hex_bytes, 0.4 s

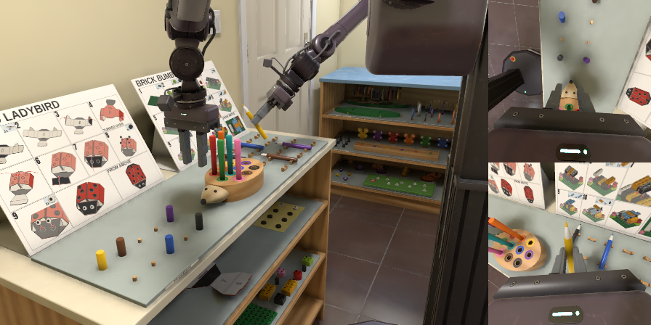R 23 331 1191, -70 71 -6, 0 9 100, 13. L -118 318 841, 0 100 0, -87 0 49, 30. Base. Camera 468, -1 36 93, 100 3 0

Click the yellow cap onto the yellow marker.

8B850B7CB8CFB1866EFFFC668E6956800800800BA9800800800
